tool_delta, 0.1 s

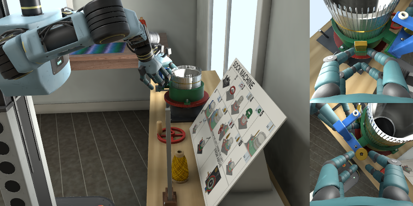R -7 425 1081, 26 91 32, 78 0 -63, 30, tips 18 -23 131, 19 23 131, -19 17 130, -19 -17 130. L 50 467 1191, 39 74 -55, -82 0 -58, 19, tips 19 17 130, 19 -19 131, -19 -4 125, -19 4 125. Base. Camera 1321, -2 42 91, 100 4 0

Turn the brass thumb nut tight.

R503511500527501443489t500506499i500491498m500496499r500504499 L501500499500500500485t500464478i499553446m500537464r500463464 B500500500
